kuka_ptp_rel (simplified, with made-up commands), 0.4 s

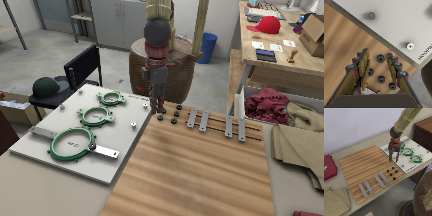R joints -36 5 35 111 -1 29 68, 388 259 96, 2 0 -100, -51 -86 -1, 38. Torso joints 214. Base. Camera 832 615 559, -62 -45 -64, -61 79 4

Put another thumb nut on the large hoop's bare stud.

PTP_REL {A1 -12.34, A2 -4.61, A3 2.86, A4 7.14, A5 -0.13, A6 -5.19, A7 -24.31}
